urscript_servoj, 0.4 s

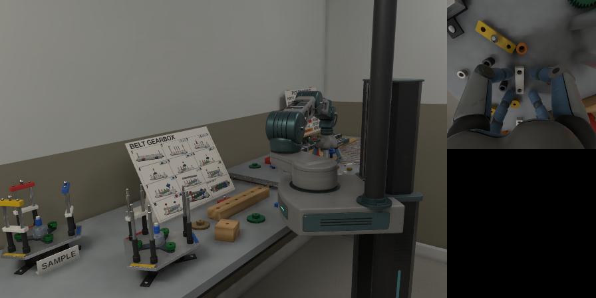R joints 67 54 69 44 1 67 -13, -152 -612 21, -1 0 -100, -31 -95 0, 50, tips 0 -35 158, 35 0 158, 0 34 158, -35 0 158. Torso joints 586. Base. Camera 330 1054 492, 1 -98 -22, -100 -1 -4
servoj([1.1614, 0.9504, 1.2026, 0.7597, 0.0089, 1.1744, -0.2301])
rq_move(176)
set_thumb([0.000, -0.035, 0.158])
set_index([0.035, 0.000, 0.158])
set_middle([0.000, 0.034, 0.158])
set_ring([-0.035, 0.000, 0.158])
set_torso([0.586])
set_base([0.000, 0.000, 0.0000])

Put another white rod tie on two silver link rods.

servoj([1.1630, 0.9480, 1.2106, 0.7593, 0.0087, 1.1647, -0.2295])
rq_move(192)
set_thumb([0.000, -0.028, 0.158])
set_index([0.029, 0.000, 0.158])
set_middle([0.000, 0.029, 0.158])
set_ring([-0.030, 0.000, 0.158])
set_base([0.000, 0.000, -0.0002])
